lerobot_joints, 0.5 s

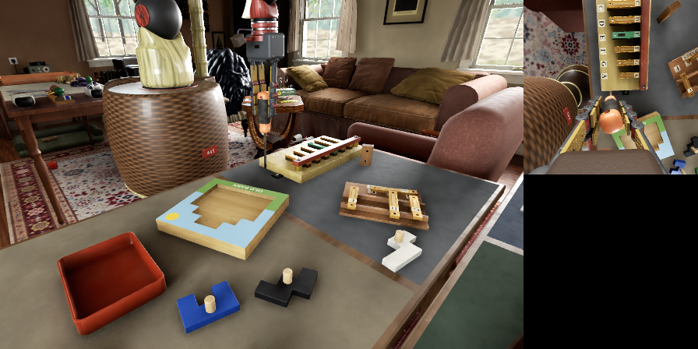R joints -10 -24 59 110 0 34 -70, 374 62 180, 1 0 -100, 99 -16 1, 35. Torso joints 252. Camera 850 -544 348, -57 70 -43, 78 63 -1
{"j1.pos": -10.3, "j2.pos": -24.0, "j3.pos": 58.9, "j4.pos": 109.8, "j5.pos": -0.4, "j6.pos": 34.4, "j7.pos": -70.1, "grip.pos": 27, "t1.pos": 252.1}

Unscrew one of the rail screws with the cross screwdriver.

{"j1.pos": -11.3, "j2.pos": -27.6, "j3.pos": 52.5, "j4.pos": 110.9, "j5.pos": -0.1, "j6.pos": 43.5, "j7.pos": -69.3, "grip.pos": 20, "t1.pos": 252.4}
